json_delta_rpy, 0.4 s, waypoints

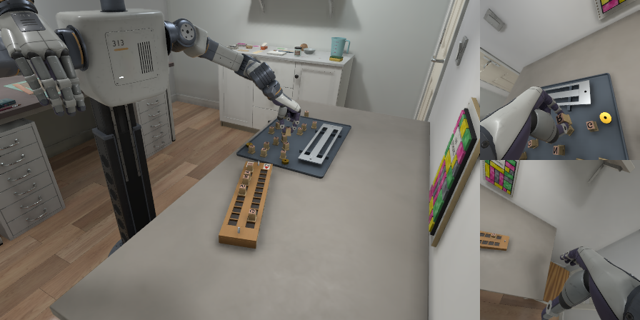R 470 -327 1261, 0 0 -100, 100 0 0, 96, tips 15 -12 123, 21 106 124, 4 106 125, -13 107 122, -28 104 102. L 475 387 970, 0 0 -100, -69 -72 0, 5, tips 15 -32 124, 16 -59 126, 7 -45 62, -10 -42 56, -22 -42 51. Base. Camera 1046 -487 1434, -59 63 -50, 73 69 1

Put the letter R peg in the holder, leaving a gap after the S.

{"right": {"position": {"x": -0.2, "y": -0.5, "z": 0.0}, "rotation": {"roll": 0.1, "pitch": 0.0, "yaw": 0.0}}, "left": {"position": {"x": 39.0, "y": -142.1, "z": 0.1}, "rotation": {"roll": 0.1, "pitch": 0.0, "yaw": -5.0}, "grip": 0.00, "thumb": {"thumb_x": 1.8, "thumb_y": -17.1, "thumb_z": -6.2}, "index": {"index_x": 3.0, "index_y": 17.7, "index_z": -6.2}, "middle": {"middle_x": 0.0, "middle_y": 0.0, "middle_z": -0.1}, "ring": {"ring_x": -0.2, "ring_y": -0.2, "ring_z": -0.3}, "little": {"little_x": 0.4, "little_y": 0.0, "little_z": -0.1}}, "base": {"forward": 0.0, "left": -0.1, "turn_left": 0.0}}
